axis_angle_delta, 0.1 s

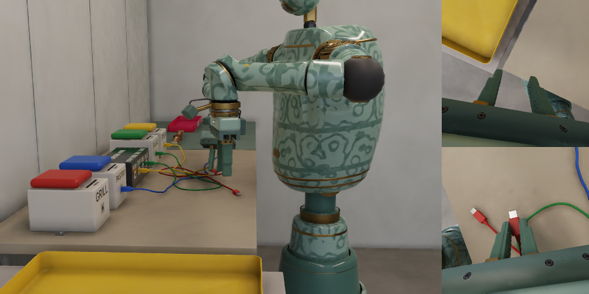R 322 -108 73, 22 45 -87, 89 -46 -2, 14. L 394 378 184, 1 0 -100, -1 -100 0, 42. Base. Camera 631 1486 443, -20 -96 -18, -98 20 0

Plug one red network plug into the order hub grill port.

right position: 1.9 -2.1 0.8; rotation: -0.01 -0.05 -1.00 9.0; gripper: 0.0
left position: 0.0 0.0 0.0
base: 0.0 0.0 0.0
